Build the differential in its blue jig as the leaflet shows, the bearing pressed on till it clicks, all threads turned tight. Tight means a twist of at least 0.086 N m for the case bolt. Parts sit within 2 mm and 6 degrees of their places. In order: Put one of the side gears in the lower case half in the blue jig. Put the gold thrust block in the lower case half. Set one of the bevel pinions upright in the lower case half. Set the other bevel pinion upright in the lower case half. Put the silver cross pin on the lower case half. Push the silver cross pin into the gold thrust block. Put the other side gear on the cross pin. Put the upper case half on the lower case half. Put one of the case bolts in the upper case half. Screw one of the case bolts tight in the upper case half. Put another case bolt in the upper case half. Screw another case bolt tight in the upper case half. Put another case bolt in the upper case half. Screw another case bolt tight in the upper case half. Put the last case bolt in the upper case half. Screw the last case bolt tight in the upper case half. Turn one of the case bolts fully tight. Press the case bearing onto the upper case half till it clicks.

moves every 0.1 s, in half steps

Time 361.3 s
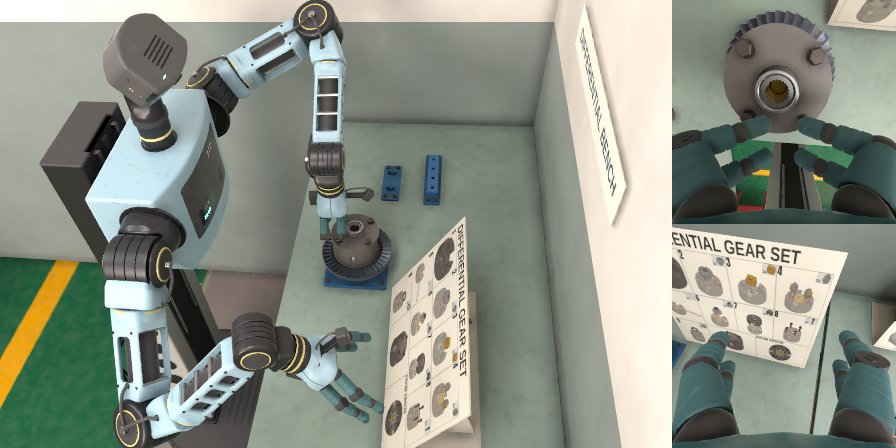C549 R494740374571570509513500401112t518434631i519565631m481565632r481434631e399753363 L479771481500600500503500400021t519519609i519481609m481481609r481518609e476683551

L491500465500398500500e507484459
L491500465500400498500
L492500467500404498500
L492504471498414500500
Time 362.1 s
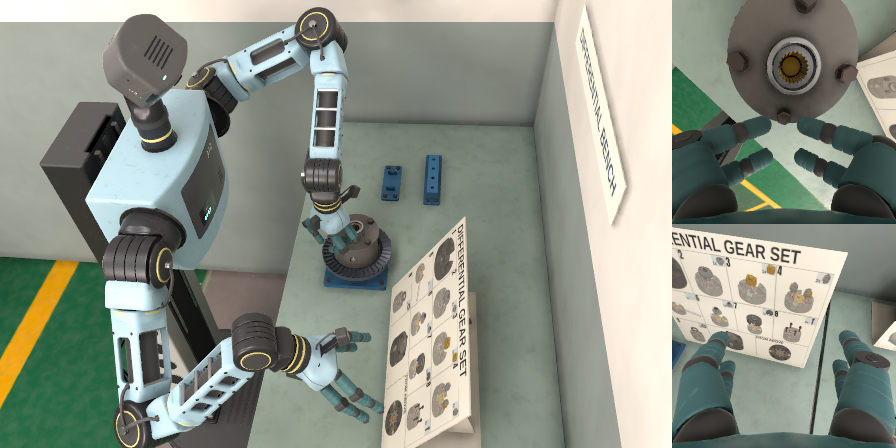C549 R494740374571570509513500401112t518434631i519565631m481565632r481434631e399753363 L477774473500600500570500429021t519519609i519481609m481481609r481518609e478681540

L498506502500498500500
hold
L498500502
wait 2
L498504502500494500500t500499500i500502499m500502499r500498499
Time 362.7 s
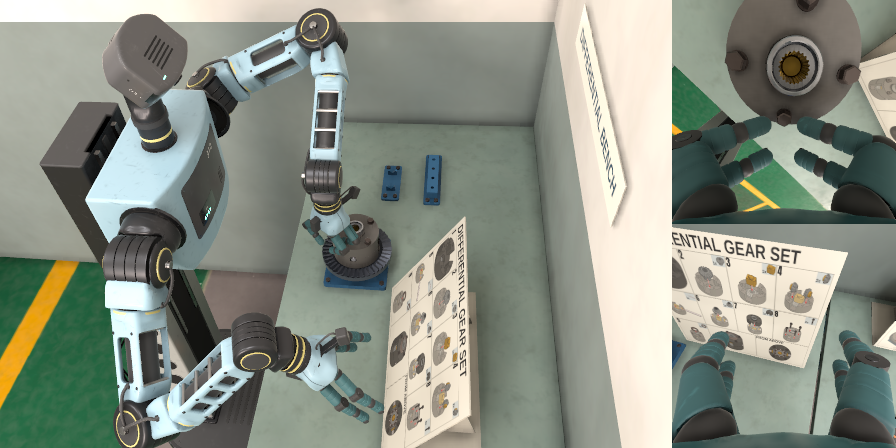C549 R494740374571570509513500401112t518434631i519565631m481565632r481434631e399753363 L477774473500600500571500429021t519519609i519481609m481481609r481518609e478682540

L500508502500488500500t500497499i500505498m500505498r500495498
L500512502500488500500t500499500i500501500m500501500r500500501
L500514502t500496501i500504501m500504501r500496501
Lt500496501i500504501m500504501r500496501
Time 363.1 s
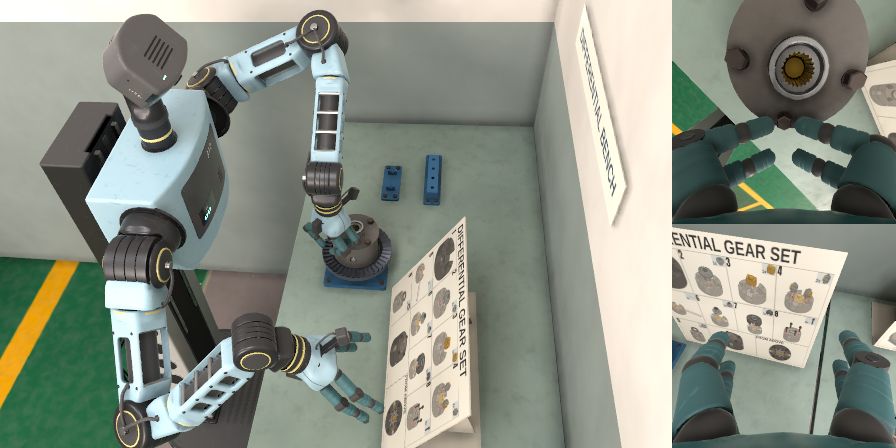C549 R494740374571570509513500401112t518434631i519565631m481565632r481434631e399753363 L478776473500600500575500433016t519517609i519484608m481484608r481516609e479683539

L498506500500498498500t500496501i500504501m500504501
Lt500495500i500505500m500505500r500496500
Lt500497498i500505497m500504497r500496497
L498502502t500493494i500511491m500510491r500490491
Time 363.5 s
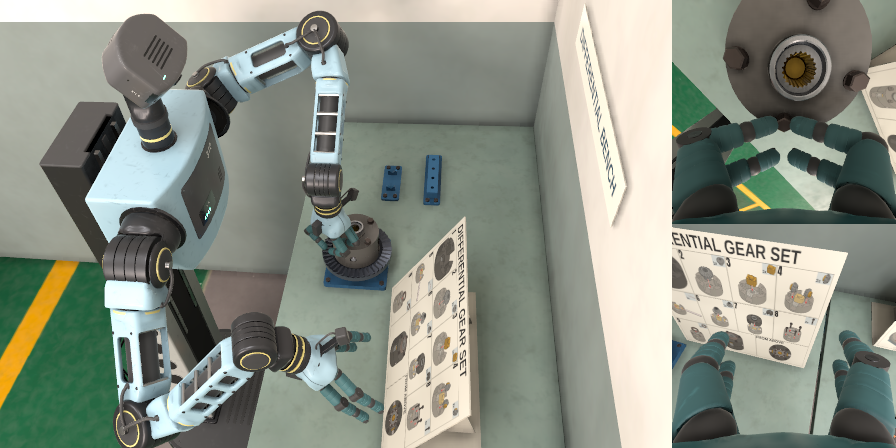C549 R493740374571570509513500401112t518434631i519565631m481565632r481434631e399753363 L478777473501600500575500434009t519512609i519487609m481489609r481511609e479683539

Lt500490490i500516485m500514486r500485486
Lt500491492i500515487m500511490r500489490
L498498502498504500500t500490494i500515489m500509495r500491495
L495498505498528500500m500508496
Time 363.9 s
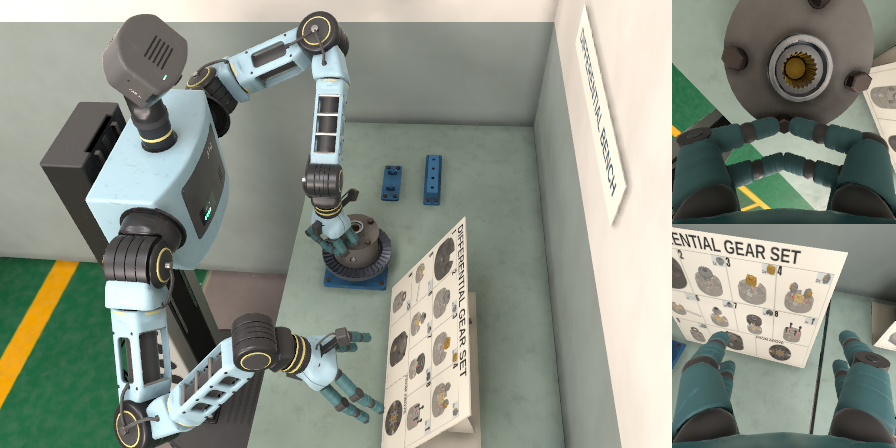C549 R494740374571570509513500401112t518434631i519565631m481565632r481434631e399753363 L478777473500600500575500434006t519511607i519489607m481495603r481505603e479683539

L491498509500556500500
L490498513500580500500t500491494
L490500515500590500500t500492494i500514491m500507495r500493495
L492500515500590500500t500492495i500513492m500506496r500494496e500504514
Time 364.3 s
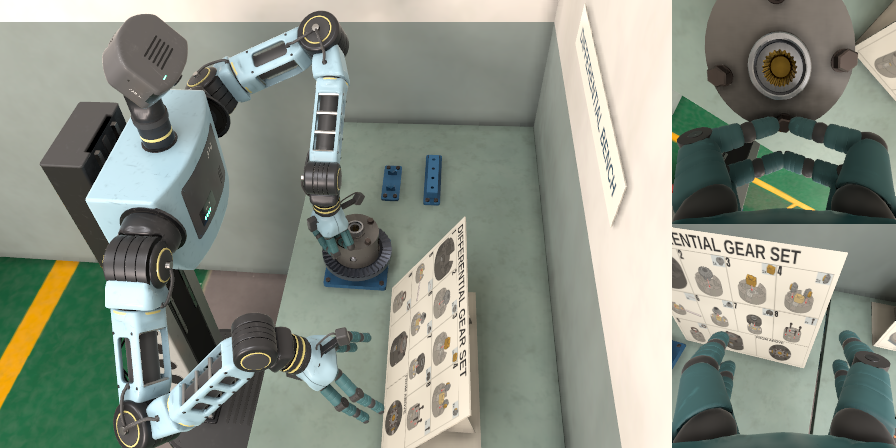C549 R494740374571570509513500401112t518434631i519565631m481565632r481434631e399753363 L477777474500600500548500412007t519512608i519488608m481494605r481505605e479684541

L494500515500584500500t500493495i500512492m500505496r500495496e499504510
L491500509500560500500m500505496
L491500505t500494496i500510493m500504497r500496497
Li500509494
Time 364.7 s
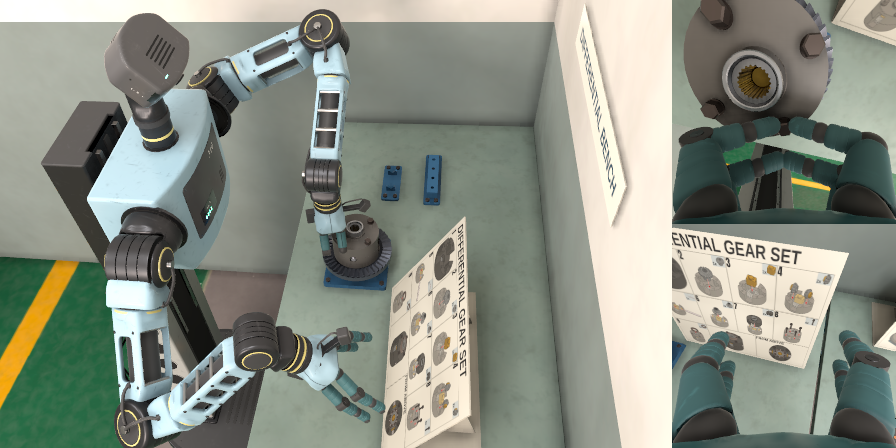C549 R494740374571570509513500401112t518434631i519565631m481565632r481434631e399753363 L477777476500600499513499401006t519512608i519489608m481494605r481505605e479684543

Lt500495497i500507495m500503498r500497498
L490496501t500498499i500502498m500501499r500499499
L490492501t500501500i500499500m500499500r500501500
Lt500503500i500497500m500497500r500503500
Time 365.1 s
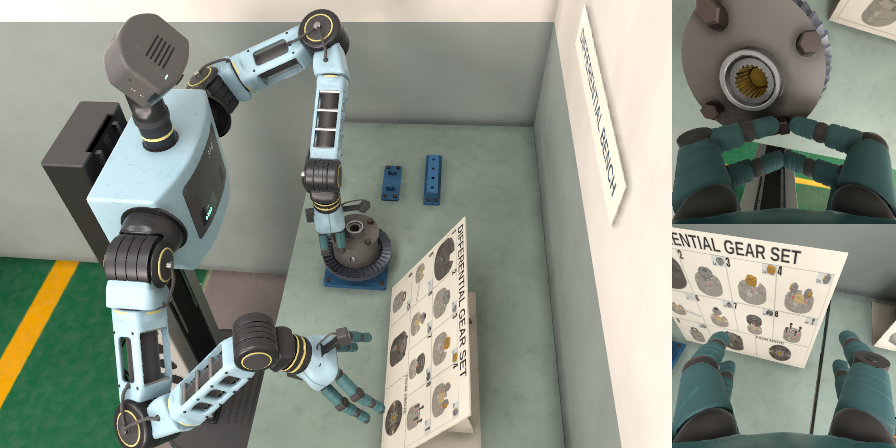C549 R494740374571570509513500401112t518434631i519565631m481565632r481434631e399753363 L477777476500600499511499401009t519513609i519487609m481493606r481506606e479684543

Lt500505500i500496500m500495500r500505500
Lt500507500i500494500m500491502r500510502
L500500502t500504500m500492502r500509502
Li500497500m500493502r500508502
